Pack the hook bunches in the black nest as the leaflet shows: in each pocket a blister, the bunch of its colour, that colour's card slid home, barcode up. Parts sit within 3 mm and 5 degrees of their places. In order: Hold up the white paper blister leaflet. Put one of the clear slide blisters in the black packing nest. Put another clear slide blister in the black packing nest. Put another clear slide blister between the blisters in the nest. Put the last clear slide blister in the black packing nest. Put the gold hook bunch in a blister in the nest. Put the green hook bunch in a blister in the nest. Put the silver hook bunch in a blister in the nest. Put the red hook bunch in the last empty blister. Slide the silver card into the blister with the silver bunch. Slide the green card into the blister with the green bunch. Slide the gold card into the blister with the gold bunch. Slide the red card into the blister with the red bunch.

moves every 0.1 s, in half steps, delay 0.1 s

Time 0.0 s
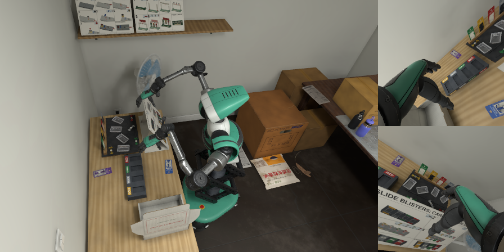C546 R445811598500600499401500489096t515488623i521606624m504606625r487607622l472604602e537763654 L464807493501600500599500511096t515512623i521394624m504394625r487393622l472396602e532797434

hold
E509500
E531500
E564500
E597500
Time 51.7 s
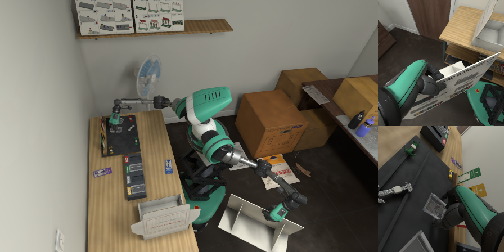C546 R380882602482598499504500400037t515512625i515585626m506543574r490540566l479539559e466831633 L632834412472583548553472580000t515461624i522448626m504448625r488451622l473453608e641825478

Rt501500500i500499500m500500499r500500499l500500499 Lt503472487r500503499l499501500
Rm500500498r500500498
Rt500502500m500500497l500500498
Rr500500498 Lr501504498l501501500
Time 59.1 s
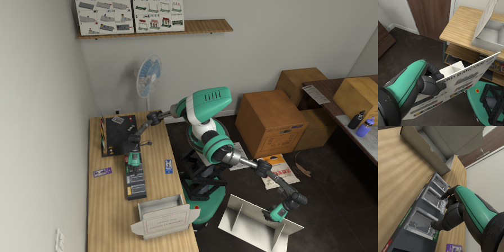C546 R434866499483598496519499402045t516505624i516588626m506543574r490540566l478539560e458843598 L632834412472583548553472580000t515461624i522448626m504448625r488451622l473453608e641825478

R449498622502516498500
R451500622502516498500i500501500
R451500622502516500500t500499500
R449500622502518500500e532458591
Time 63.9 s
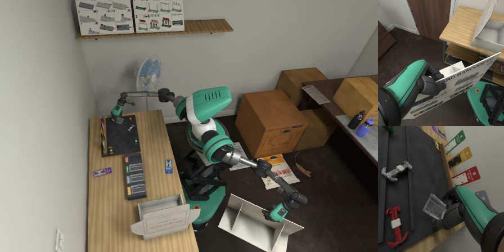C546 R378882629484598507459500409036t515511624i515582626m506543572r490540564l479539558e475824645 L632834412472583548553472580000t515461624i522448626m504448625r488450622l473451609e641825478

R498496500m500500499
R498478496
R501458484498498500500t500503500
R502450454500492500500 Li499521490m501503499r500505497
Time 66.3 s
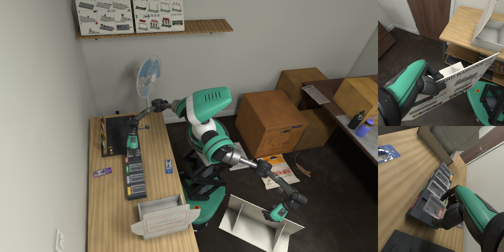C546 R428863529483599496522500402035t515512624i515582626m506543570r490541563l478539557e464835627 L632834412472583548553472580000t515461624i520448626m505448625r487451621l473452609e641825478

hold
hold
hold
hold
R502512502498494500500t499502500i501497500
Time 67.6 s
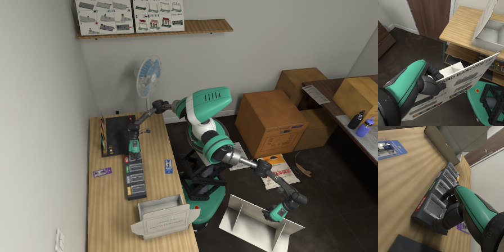C546 R430873528484599495526500404035t514512624i516581626m506543570r490541563l478539557e465839627 L632834412472583548553472580000t515461624i520448626m505448625r487451621l473452609e641825478

R494500498
R496502500
R500504502
R502506502t501503500i499497500
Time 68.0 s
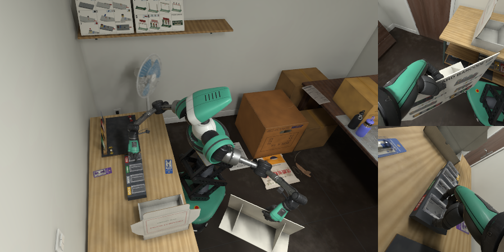C546 R429873528484599495526500404035t514512625i516581626m506543570r490541563l478539557e465839626 L632834412472583548553472580000t515461624i520448626m505448625r487451621l473452609e641825478

R502506502t500502500i499498500
Rt500501500i500499500 Li499521489r502504499
R500500500t500499500i501501500
Rt500498500i501502500
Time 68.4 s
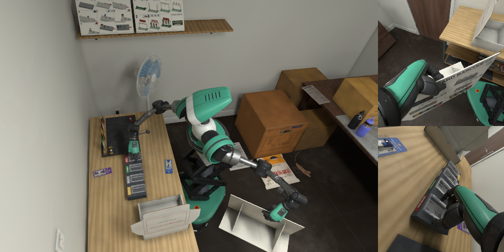C546 R430875528484599495526500404035t515512625i515581626m506543570r490541563l478539557e465839626 L632834412472583548553472580000t515461624i520448626m505448625r487451621l473452609e641825478

Rt500497500i501502500
Rt500497500i500503500
Rt500495500i500505500m500500501r500500501
Ri499504500m500500502r500500502l500500501
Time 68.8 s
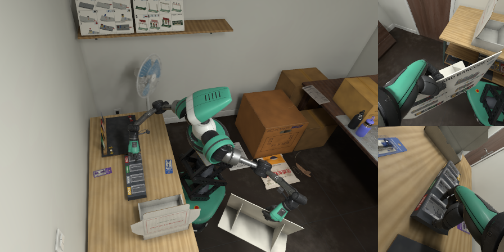C546 R430875528484599495526500404039t515510625i516584626m506543570r490541563l478539557e465839626 L632834412472583548553472580000t515461624i520448625m505448625r488450622l473452609e641825478

Rm500500503l500500502
hold
Rt500499500m500500502r500499501
Rl501500501
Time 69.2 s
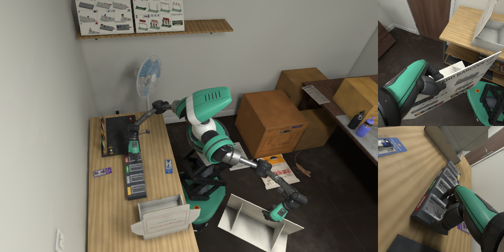C546 R430875528484599495526500404044t515506625i515588626m506543573r490541565l478539559e465839626 L632834412472583548553472580000t515461624i520448625m505448625r488450622l473452609e641825478

Rr500499501
hold
hold
R498478502500504502500
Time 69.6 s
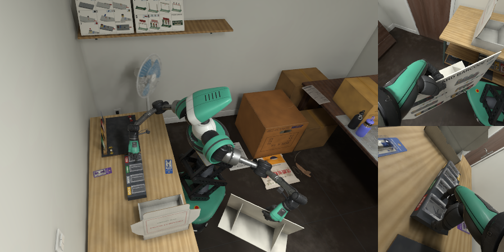C546 R430875528484599495526500404045t515505625i515588626m506543574r491540566l479539559e465839626 L632834412472583548553472580000t515461624i520448625m505448625r488450622l473452609e641825478

R492458504500510504500
R474462511502526506500
R453476520504542510500
R441486526503552514500
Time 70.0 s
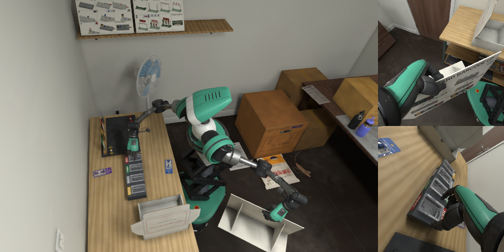C546 R427869529481598497517501401045t515505625i515588626m506543574r491540566l479539559e465837627 L632834412472583548553472580000t515461624i520448625m505448625r488450622l473452609e641825478

R437494527503556516500t500502500i499499500
R437500525505558518500t500507500i499494500
R439502523505560518500t500511500i500490500
R441502524505560518500t500510500i500491500
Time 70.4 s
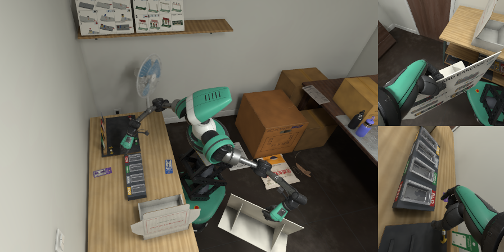C546 R415867534473596508481503402044t515506625i515587626m506543574r491540566l479539559e465835629 L632834412472583548553472580000t515461624i520448625m505448625r488450622l473452609e641825478

R439502523505560518500t500510500i500490500
R439504523505562518500t500509500
R439506523505560518500t500508500i500493500
R437506523507560518500t501500499i501494499
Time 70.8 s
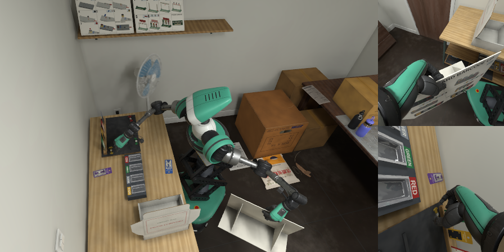C546 R400867541469591527435500424023t515520625i515574626m506543574r491540566l479539559e463839622 L632834412472583548553472580000t515461624i520448625m505448625r488450622l473452609e641825478

R435510525507558516500t501501499i501493499m500500498r499501498l500500499e482510443
R439514523505550514500i500498500m499500500r499500500l500500501e484504447
R447516522505542512500t500503500i500498500m500500499r500500499l500500499
R461522516504530510500m500500499r500500499l500500499
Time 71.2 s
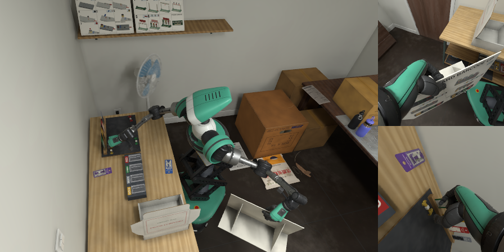C546 R387869546473587541411494454017t515523624i516567625m506543573r490540565l479539559e460841611 L632833412472583548553472580000t515461624i520448625m505448625r488450622l473452609e641825478

R474524511502516506500t500500501i500501500m500500501r500500501l500500501
R486518505502506502500t500501500i500499499r500500501l500500501
R496506502i499501500
Lt504472486i499520490
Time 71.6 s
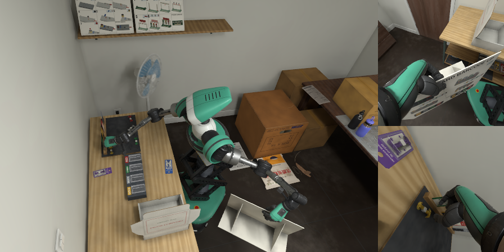C546 R379873549477585548405490472016t515524624i516568625m506543574r490540566l479539560e459842605 L632834412472583548553472580000t515461624i520448625m505448625r488450622l473452609e641825478

hold
hold
R502518504496496500500
R506534506494494498500
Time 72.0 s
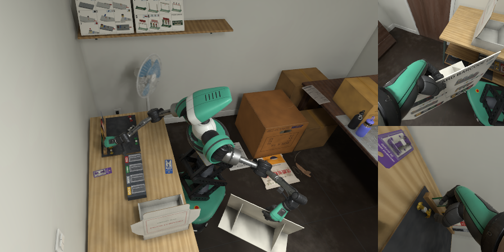C546 R380873549477585548405490472015t516526624i515568625m506543574r490540566l478539560e459842605 L632834412472583548553472580000t515461624i520448626m505448625r488450622l473452609e641825478

R504538504496494498500
R502536500
R500532500
R500524500
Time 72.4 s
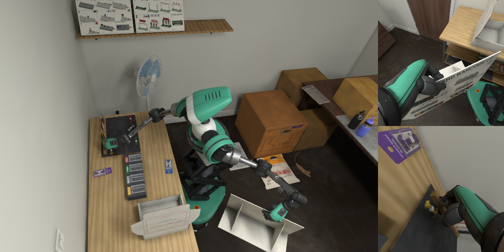C546 R380880550476586545406490468015t516525624i515568625m506543574r490540566l479539560e461845608 L632833412472583548553472580000t515461624i520448626m505448625r488450622l473452609e641825478

R500516500
R500512502
Ri500502500
R498510502
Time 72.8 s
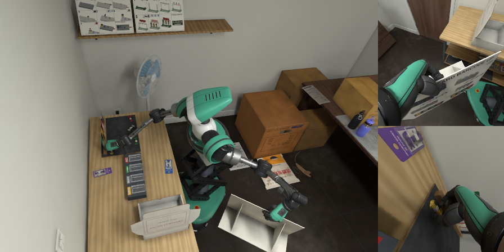C546 R380884549475586545406489468014t516525624i515567625m506543574r490540566l479539560e462846608 L633834412472583548553472580000t515461624i520448626m505448625r488450622l473452609e641825478

Rt499504500i500496500
hold
hold
Rt500503500i500496500
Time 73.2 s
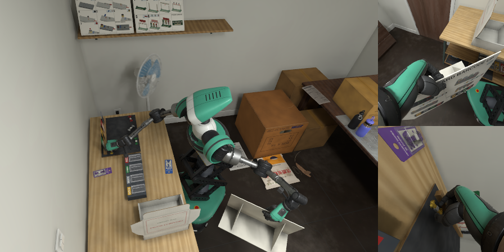C546 R380884550475586544406489468010t515528624i515564625m506543574r490540566l479539560e462846608 L633834412472583548553472580000t515461624i520448626m505448625r488450622l473452609e641825478

hold
Rt502503500i501496500
Rt502504500i501496500
Ri501496500
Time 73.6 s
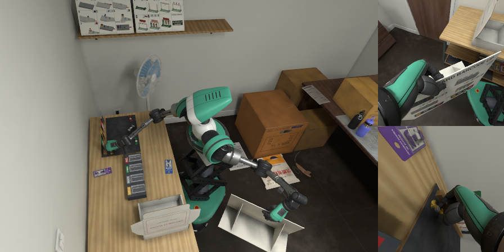C546 R380885549476586545406490468006t513530624i516560625m506543574r490540566l479539560e462846608 L632834412472583548553472580000t515461624i520448626m505448625r488450622l473452609e641825478

Rt502504500i500496500
Rt502502500i500499500
Rt502506499i500495498m500500498r500500499l500500499
Rt502509498i501492497m500500497r500500497l501500497
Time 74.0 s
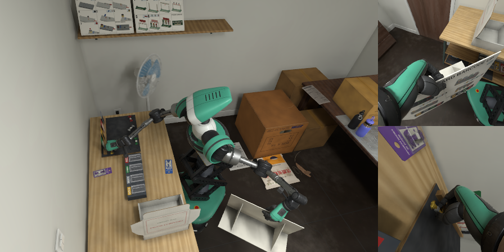C546 R380885549476586545406490468004t513531624i516558626m506543574r490540566l478539560e462846608 L632834412472583548553472580000t515461624i520448626m505448625r488450622l473452609e641825478

Ri501493497m500500497 Lt505472487r500505497
Rt502510498i501492498m500500497r500500497l501501497
Rm500500497r500500497l501500497
Rm500500497l500500498
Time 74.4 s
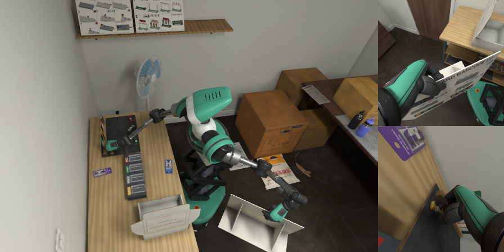C546 R380885549476586545406490468003t513532624i516557625m506543571r490540563l479539557e462846608 L632834412472583548553472580000t515461624i520448626m505448625r488451621l473452609e641825478

Rt503509497m500500497r500500497l500500498
R500490498
R504466494500496500500m500500497r500501497l500501498
R517444479500486500500t502508498i501493497m500500497l500501498
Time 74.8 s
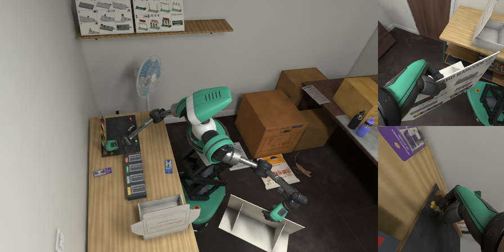C546 R380884549476586545406490468003t514532624i516557626m506544567r490540559l479540554e462846608 L632834412472583548553472580000t515461624i520448625m505448625r487451621l473452609e641825478

R536436455502476498500t501505499i501496498m500501498
R553436432502466498500r499501501l500500501e488484500
R564440415502458498500m500500502e488486494
R570444409502454496500r500501502e489490486
